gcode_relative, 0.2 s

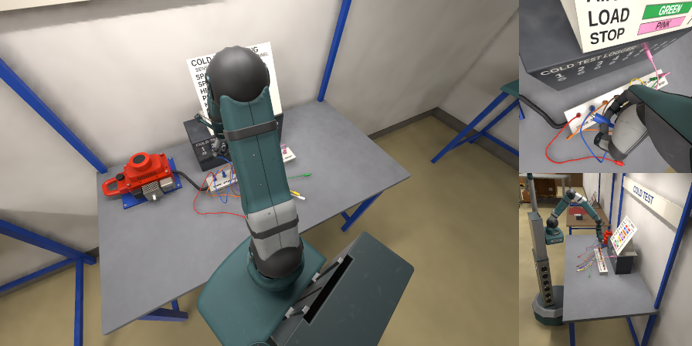R 498 -156 196, -2 58 -81, 11 -81 -58, 1, tips 17 35 106, 19 57 107, 7 44 63. Base. Head -46 54. Camera -9 121 849, 42 -42 -80, -71 -70 0

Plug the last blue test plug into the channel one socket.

G91 G1 X14.7 Y10.8 Z-6.2 A0.3 B-3.1 C-12.1 S0.0
